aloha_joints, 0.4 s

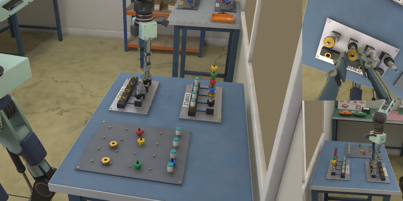R joints -14 54 47 81 -41 63 -157, 460 392 120, 0 0 -100, 71 -70 0, 25. Torso joints 398. Base. Camera 863 -750 673, -27 82 -51, 95 31 0
[-0.248, 0.934, 0.819, 1.417, -0.720, 1.098, -2.741, 0.18, 0.398, 0.000, 0.000, 0.000]

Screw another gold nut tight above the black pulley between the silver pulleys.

[-0.254, 0.954, 0.805, 1.423, -0.732, 1.073, -2.732, 0.13, 0.398, 0.000, 0.000, 0.000]
